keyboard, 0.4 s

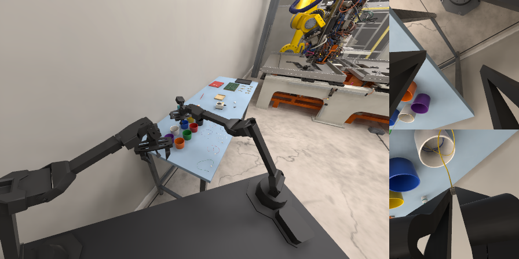R -129 512 748, -49 71 50, -83 -22 -50, 5. L -166 480 377, 1 100 3, -97 2 -26, 66. Camera 668, 0 63 78, 100 0 0

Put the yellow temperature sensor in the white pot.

R> d3 f5 s5 i16 q26 l21 x5
